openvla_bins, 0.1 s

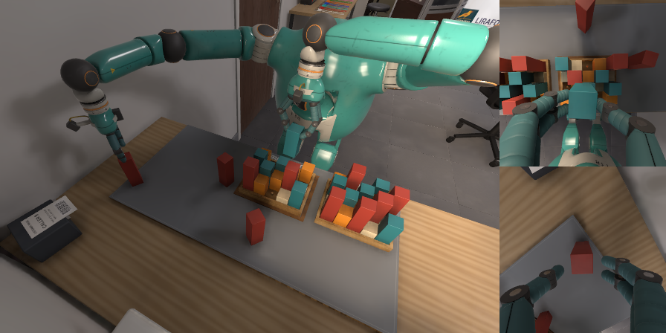R -394 -49 700, -2 68 73, -51 -63 58, 54, tips 0 -36 145, 12 35 147, -12 35 146. L 127 -103 637, -10 78 61, -87 -37 33, 33, tips 0 25 145, 12 -25 147, -12 -25 146. Base. Camera 1406, 2 -68 -73

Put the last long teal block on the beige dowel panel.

128 128 128 128 128 128 111 128 128 128 128 128 128 128 128 128 136 127 137 128 125 125 36 128 128 128 128 128 128 128 128 128 128 128 128
